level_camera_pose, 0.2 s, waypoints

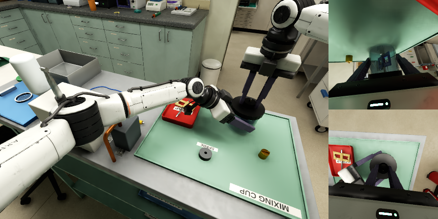R 284 345 408, 0 100 0, 88 0 -48, 35. L 287 421 409, 81 57 9, -10 0 99, 95. Camera 465, 0 68 73, 100 0 0
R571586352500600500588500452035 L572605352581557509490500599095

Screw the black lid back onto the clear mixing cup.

R571587352500600500588500452025 L572606352581557509490500599085
